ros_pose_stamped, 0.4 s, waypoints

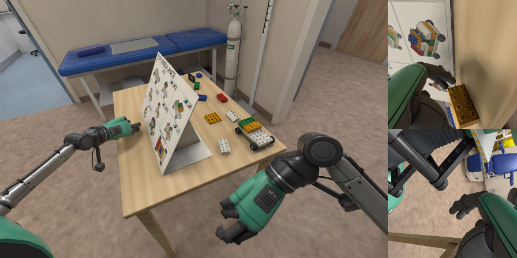R 331 19 89, 14 45 -88, -96 30 0, 76, tips 15 1 124, 24 92 125, 6 92 125, -10 40 66, -21 39 60. L 553 510 30, 64 53 -56, -64 77 0, 79, tips 15 0 125, 24 -94 126, 6 -94 126, -10 -40 66, -22 -39 59. Base. Head 20 32. Camera 174 31 490, 68 29 -68, 34 -94 -7
right_pose: {position: {x: 0.3306, y: 0.0194, z: 0.0886}, orientation: {x: -0.576, y: 0.781, z: 0.143, w: 0.197}}
right_gripper: {position: 0.0758}
right_thumb: {thumb_x: 0.0145, thumb_y: 0.0011, thumb_z: 0.1239}
right_index: {index_x: 0.0238, index_y: 0.0921, index_z: 0.1252}
right_middle: {middle_x: 0.0061, middle_y: 0.0917, middle_z: 0.1252}
right_ring: {ring_x: -0.0095, ring_y: 0.0401, ring_z: 0.0662}
right_little: {little_x: -0.0215, little_y: 0.0393, little_z: 0.0596}
left_pose: {position: {x: 0.5531, y: 0.5103, z: 0.0299}, orientation: {x: -0.302, y: 0.830, z: 0.158, w: 0.441}}
left_gripper: {position: 0.0795}
left_thumb: {thumb_x: 0.0152, thumb_y: 0.0001, thumb_z: 0.1246}
left_index: {index_x: 0.0242, index_y: -0.0942, index_z: 0.1255}
left_middle: {middle_x: 0.0063, middle_y: -0.0945, middle_z: 0.1257}
left_ring: {ring_x: -0.0100, ring_y: -0.0400, ring_z: 0.0658}
left_little: {little_x: -0.0217, little_y: -0.0390, little_z: 0.0593}
base: {forward: 0.0000, left: 0.0000, turn_left: 0.000}
head: {pan: 0.349, tilt: 0.550}

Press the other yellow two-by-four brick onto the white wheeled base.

right_pose: {position: {x: 0.3310, y: 0.0195, z: 0.0884}, orientation: {x: -0.576, y: 0.781, z: 0.143, w: 0.197}}
right_gripper: {position: 0.0760}
right_thumb: {thumb_x: 0.0146, thumb_y: 0.0012, thumb_z: 0.1239}
right_index: {index_x: 0.0239, index_y: 0.0923, index_z: 0.1252}
right_middle: {middle_x: 0.0061, middle_y: 0.0924, middle_z: 0.1251}
right_ring: {ring_x: -0.0095, ring_y: 0.0401, ring_z: 0.0664}
right_little: {little_x: -0.0214, little_y: 0.0396, little_z: 0.0589}
left_pose: {position: {x: 0.5539, y: 0.5096, z: 0.0243}, orientation: {x: -0.300, y: 0.828, z: 0.163, w: 0.445}}
left_gripper: {position: 0.0773}
left_thumb: {thumb_x: 0.0152, thumb_y: -0.0019, thumb_z: 0.1246}
left_index: {index_x: 0.0232, index_y: -0.0922, index_z: 0.1255}
left_middle: {middle_x: 0.0063, middle_y: -0.0925, middle_z: 0.1257}
left_ring: {ring_x: -0.0100, ring_y: -0.0400, ring_z: 0.0655}
left_little: {little_x: -0.0214, little_y: -0.0394, little_z: 0.0593}
base: {forward: 0.0000, left: -0.0001, turn_left: 0.000}
head: {pan: 0.347, tilt: 0.552}
